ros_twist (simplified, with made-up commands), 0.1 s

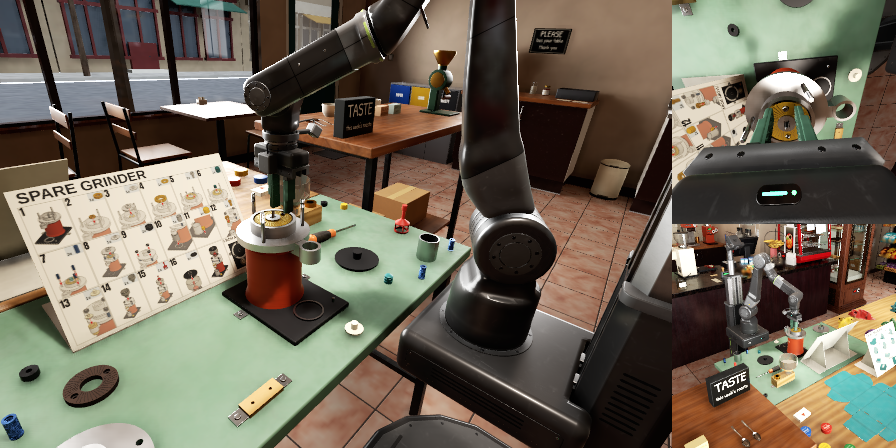R 476 127 218, 0 0 -100, -100 -1 0, 30. Base. Camera -53 606 515, 56 -71 -43, -77 -64 5

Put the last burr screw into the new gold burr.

twist: {linear: {x: 0.022, y: -0.040, z: 0.175}, angular: {x: 0.00, y: 0.00, z: 0.00}}
gripper: {position: 0.030}
cmd_vel: {linear: {x: 0.000, y: 0.000}, angular: {z: 0.00}}
